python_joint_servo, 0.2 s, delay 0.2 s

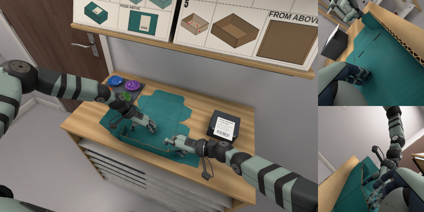R joints 90 48 49 98 -10 -34 -112, 446 -80 57, 3 52 -85, 4 85 52, 33, tips 14 8 92, 13 70 92, 5 37 62, -8 34 55. L joints 97 30 51 90 16 -15 -102, 506 74 13, 3 -2 -100, -21 98 -2, 81, tips 13 8 102, 18 -89 104, 3 -90 105, -11 -90 102. Torso joints 783. Base. Camera 153 -125 645, 62 22 -75, 36 -93 2
right.servo_j([1.575, 0.837, 0.862, 1.703, -0.177, -0.594, -1.956])
right.gripper.move(0.033)
right.move_thumb(0.014, 0.008, 0.092)
right.move_index(0.013, 0.070, 0.092)
right.move_middle(0.005, 0.037, 0.062)
right.move_ring(-0.008, 0.034, 0.055)
left.servo_j([1.690, 0.529, 0.887, 1.565, 0.285, -0.262, -1.774])
left.gripper.move(0.081)
left.move_thumb(0.013, 0.008, 0.102)
left.move_index(0.018, -0.089, 0.104)
left.move_middle(0.003, -0.090, 0.105)
left.move_ring(-0.011, -0.090, 0.102)
torso.move(0.783)
base.move(0.000, 0.000, 0.000)

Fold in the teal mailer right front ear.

right.servo_j([1.606, 0.673, 0.878, 1.630, -0.102, -0.502, -1.877])
right.move_thumb(0.013, 0.009, 0.092)
left.servo_j([1.675, 0.501, 0.877, 1.539, 0.302, -0.265, -1.767])
left.move_thumb(0.015, 0.006, 0.103)
left.move_middle(0.001, -0.091, 0.106)
torso.move(0.782)
